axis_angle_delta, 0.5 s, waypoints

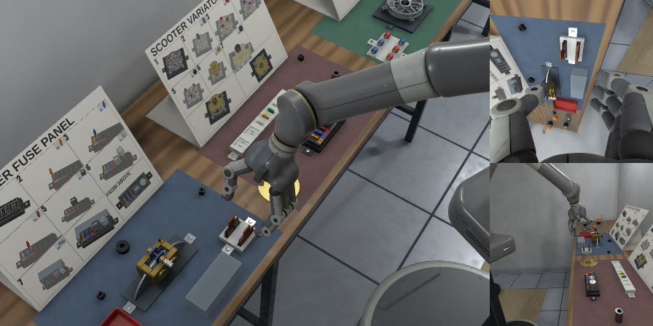R 377 536 163, 1 41 -91, -91 -36 -18, 81, tips 0 -53 176, 30 51 178, 0 51 178, -30 51 178. Camera -199 908 1253, 50 -31 -81, -52 -85 0

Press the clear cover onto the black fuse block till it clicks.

position: -4.0 8.3 -4.2; rotation: 0.06 0.98 0.21 11.2; gripper: 8.2; thumb: 0.0 -0.1 0.0; index: 0.0 0.0 0.0; middle: 0.0 0.0 0.0; ring: 0.0 0.1 0.0
